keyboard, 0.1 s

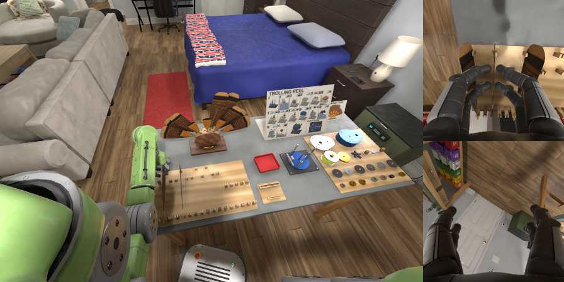R 773 527 -87, 64 77 -2, -50 44 75, 126, tips 18 -74 147, 18 74 147, -18 74 147, -18 -74 147. L -248 717 369, 1 100 -7, 98 0 18, 7, tips 19 12 147, 18 -12 147, -18 -12 147, -18 11 146. Base. Head 12 52. Camera 803, 0 79 62, 100 0 0

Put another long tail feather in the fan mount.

L> f4
